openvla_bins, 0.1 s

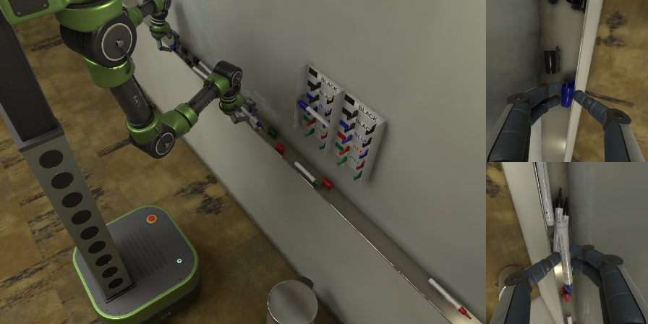R 22 -177 1609, 52 25 81, 63 -75 -18, 11, tips 0 -17 145, 12 11 146, -12 11 146. L -323 -530 1996, 34 44 83, -75 66 -5, 17, tips 0 18 144, 12 -16 146, -12 -16 145. Base. Camera 1153, -2 -66 -75

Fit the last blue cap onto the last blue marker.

128 128 128 128 128 128 1 128 128 128 128 128 128 128 128 128 128 126 127 129 128 128 0 128 128 128 128 128 128 128 128 128 128 128 128
